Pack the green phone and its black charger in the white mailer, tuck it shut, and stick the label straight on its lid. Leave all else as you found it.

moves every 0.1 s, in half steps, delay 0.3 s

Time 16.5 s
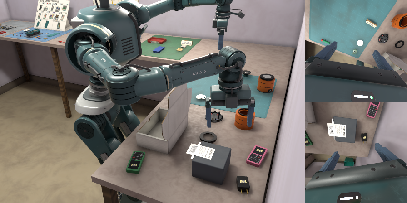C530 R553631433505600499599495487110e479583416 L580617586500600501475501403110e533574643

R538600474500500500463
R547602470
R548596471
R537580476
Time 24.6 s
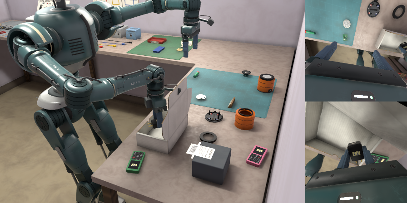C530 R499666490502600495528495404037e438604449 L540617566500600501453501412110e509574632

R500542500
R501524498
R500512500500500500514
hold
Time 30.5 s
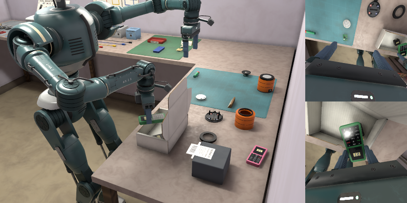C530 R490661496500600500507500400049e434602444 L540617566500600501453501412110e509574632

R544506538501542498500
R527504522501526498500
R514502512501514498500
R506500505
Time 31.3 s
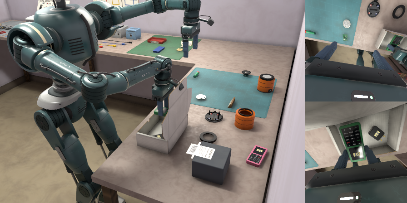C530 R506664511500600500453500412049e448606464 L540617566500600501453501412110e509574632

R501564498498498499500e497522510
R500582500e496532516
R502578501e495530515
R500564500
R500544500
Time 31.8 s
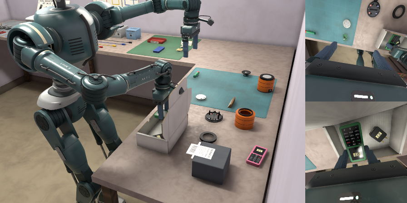C530 R506670510500600500453500411049e447609465 L540617566500600501453501412110e509574632

R500524500
R500512500500500500514
hold
hold
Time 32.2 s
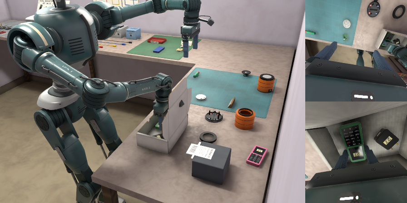C530 R506684511500600500454500411049e447615468 L540617566500600501453501412110e509574632

hold
hold
hold
R500466500 L499506488494516504460
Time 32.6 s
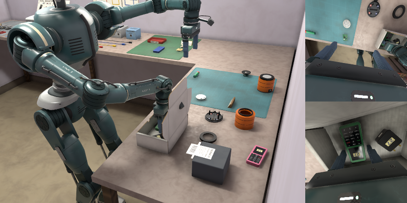C530 R506685511500600500454500411063e447615468 L540617566500600501453501412110e509574632

R500430500500496500500 L498512477487536504460
R501400498500480500500 L497520462479554505460
R497388496499458502500e509438473 L496528451472564506460
R494376490501438503500 L495534439469568504460
R491370487501424503473 L496538433469570500460
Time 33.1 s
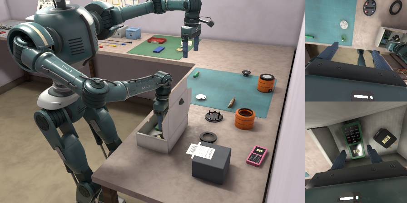C530 R506678511500600500455500411063e447612466 L540618564498600496442496419098e509575632

R489368481499418502500 L494538432466568496465
R492370476500416500500 L495536435463568493500e508528479
R501372462499418502500 L495536435461566489500
R511378447499418502500 L494536432460564486500
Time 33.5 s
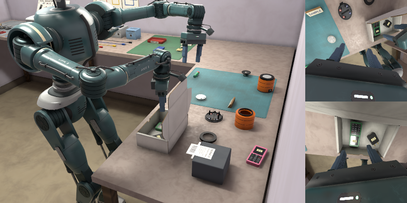C530 R505653509500600500494500400060e448599460 L539625552488597479412480458062e511581629

R524408420499420502500 L495534439459562484500
R537440400501426503500 L497528449460558482500
R535470408502438501500 L498518463468544484500
R526490430500454500500 L498510477479530489500
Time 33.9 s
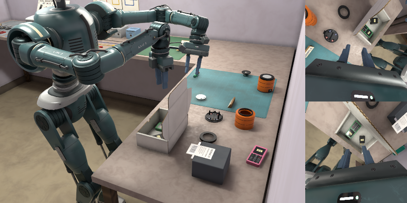C530 R505626501500600500552500415036e447585456 L538633537479589460402481510036e512588624

R515500456498470499500 L498504490488516492500
R510502476498484499500e496488496 L498502495493508496500
Re498494499
R501500498 Le499500502
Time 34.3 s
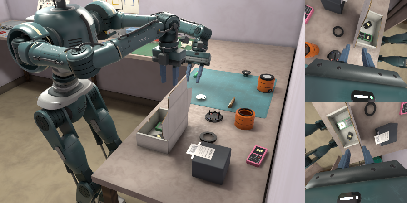C530 R511617483500600501584501446036e445580453 L537637529472581449410497544036e513595620

hold
hold
hold
L500502500
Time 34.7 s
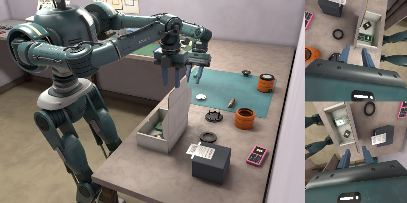C530 R512618480500600500588500452036e445579453 L537638528471580447412500547036e512596620

L500502500
L500502500
hold
hold
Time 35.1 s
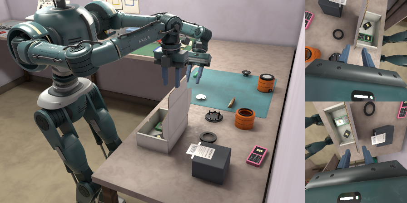C530 R512617480500600500588500452036e445578453 L537637528471580447412500547036e512595620

R500500500500498500500
hold
R501514498500500500495 L496512494500500500495
R503540499500500500500 L491536482
R503558499499498502489 L487550473502500501489
R502558501 L486550470
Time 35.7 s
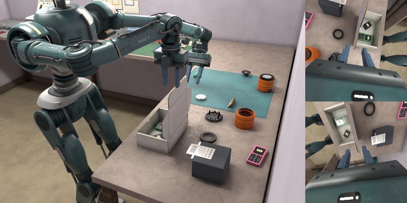C530 R512617480500600500588500453036e445578453 L537637528471580447412500547036e512595620

R502542501500500500476 L487536478500500500476
R500520500 L494518490
L499504497
hold
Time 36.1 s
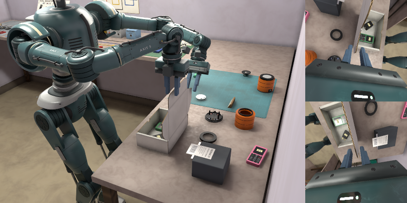C530 R513627480499600500588500453024e445583453 L535646523471580448412499547024e512599617

hold
hold
hold
hold
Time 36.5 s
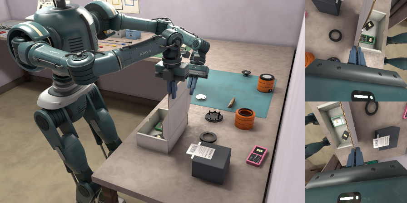C530 R513630480500600500588500453002e445585453 L534648522471580447412499547002e512601616

hold
hold
L500498500
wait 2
R496500503492500485500 L498498499
R494502504483500467500
R489506504472502448500
R489506504465502435500 L498498499
R489510504462500429500
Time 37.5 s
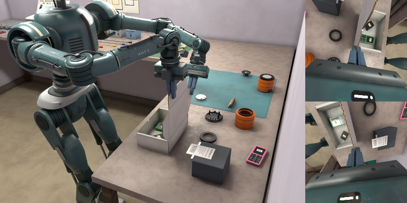C530 R513630480507600496588492453002e444585451 L534648522471580447412499547002e512601616

R489512504460502428500
R491514504459502426500
R494514504459502426500
R496514503461502427500
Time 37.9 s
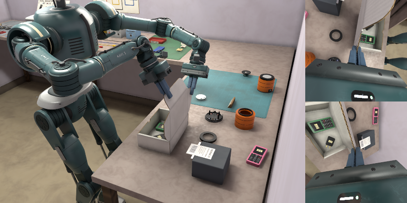C530 R510631481551582474573443462002e433587441 L534648522472580447412500547002e512600616

R497514501463502427500e512558524
R500514500461502427500e520558532 Le503494499
R502512501461502427500e522562540
R502510501465502435500e512570542
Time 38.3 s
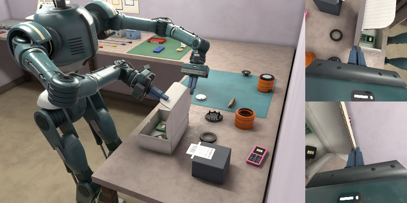C530 R508634483583536457532407483002e430597440 L535648522472581447412500547002e512600616

R502508501474502449500e496572534
R502502501492504485500e482546509
R500492500510504521538
R502484496525504548500
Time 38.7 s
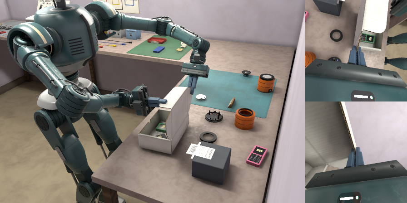C530 R507637483588484455486401507002e433609447 L535648522472580447412500547002e513599616

R504484496535502565500
R504486496538502571500e497444471
R501484498538500571514e504438479
R484468510534500562500
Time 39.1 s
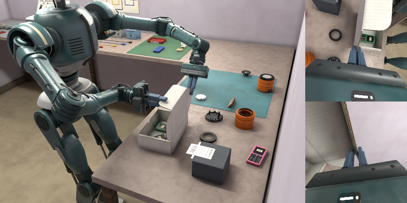C530 R507636483588497453498400501013e429612445 L534648522472581448412499547002e513599616

R461454516530498551500
R447450485538492544500
R446454443554486540500
R460478415565482540500
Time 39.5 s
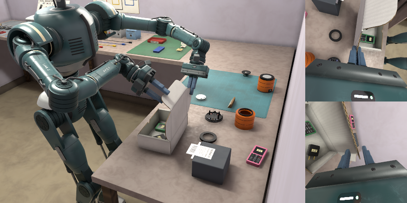C530 R507631483576550460544414476036e429601440 L534648522471580448412499547002e513599616

R482506406571480538500
R507538416571480536500
R520562434569480532497
R530584468563480530500
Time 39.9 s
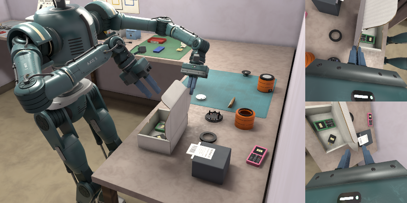C530 R496622472556583496573448454036e413593429 L534648522472580448412499547002e513599616

R533594501556482526490
R529586526537490516500
R523570534512496506475
R510548530
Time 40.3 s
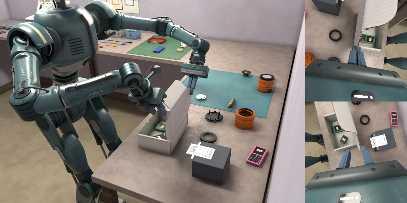C530 R501636460534583544587491451029e408599429 L534648522471580448412499547002e513599616

R502548528
hold
R501548525
hold
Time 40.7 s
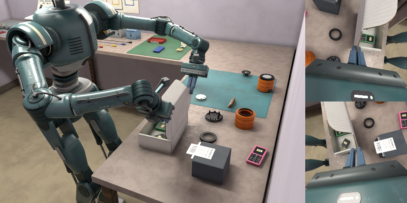C530 R505642462531579552587497452002e415605433 L534648523472581448412500547002e513599616

hold
R493524510
R487504495502496505534e494494495
R497496483501494503500e508486497
R506490479499490502500
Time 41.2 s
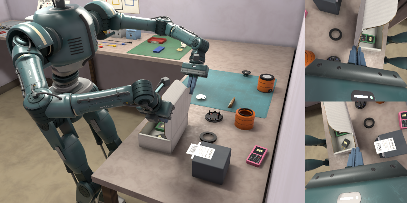C530 R505642462531580552588497452000e415605433 L534648523472580448412500547002e512599616

R508488488500492500500
hold
hold
hold
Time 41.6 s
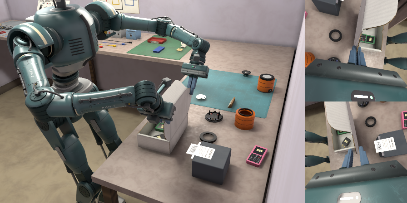C530 R505641460526580554590500457024e416603433 L534648522471580447412499547002e513600616

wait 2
R498502499
hold
R500502500
hold
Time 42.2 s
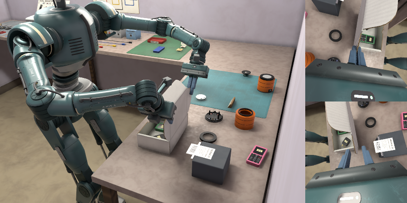C530 R505640460526580555590500457034e417603433 L534648522471580447412499547002e513599616

hold
R503516508500500500494
R504532518500502500490
R504540522
R504534518500502500476
R502520510
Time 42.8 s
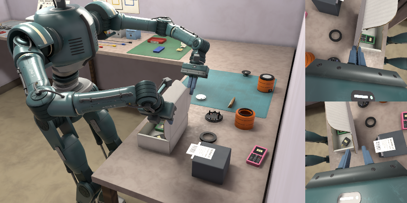C530 R505641460526580555590500457034e417603434 L534648522471580447412499547002e513599616

R500506504
hold
hold
hold
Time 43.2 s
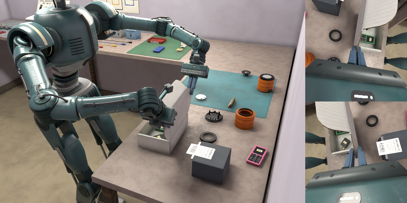C530 R506649464527580554590500456007e417607435 L534648522471580447412499547002e513599616

R496500503500516500500 L495498502500484500500
R493502505500536500500 L491498504500466500500
R487502509497554501500 L484498505500448500500
R486500511499566502500 L482498504499436502500
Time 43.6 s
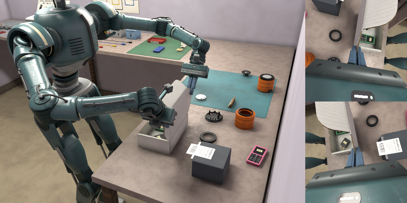C530 R506649464527580554590500456002e417607435 L534648522471580447412499547002e513599616

R485502512499570502500 L479498503499430502500
R486502515499570502500 L477498502499430502500
R487502516499572502500 L476500499501430503500e493520510
R491502518499574502500 L478500495500428504500e494546490
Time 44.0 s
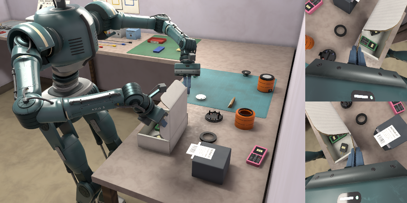C530 R503649466546580538564500423002e407607431 L531648523495580441400500508002e511598625

R495502520500574500500 L479502492499426502500
R495502520501574498500 L482502491499424502500
R494504521499574493500 L479504492495426497500
R491506522495572484500e548542538 L474508494491428491500
